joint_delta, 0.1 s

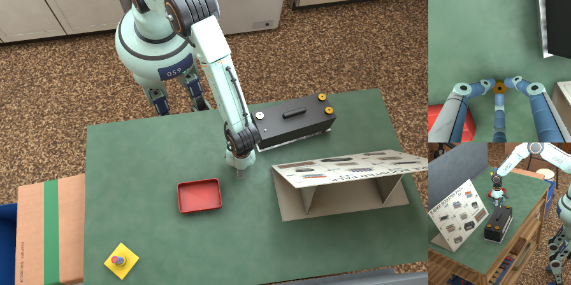R joints 1 49 89 1 38 -31, 558 -5 20, 0 1 -100, 87 49 0, 20, tips 0 -17 147, 16 8 147, -16 9 146. Torso joints 321. Base. Camera 850 -241 1097, -35 18 -92, 51 86 -3

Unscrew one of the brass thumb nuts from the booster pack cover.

R500504500500495498485t500508496i491494495m507494496 B500500500
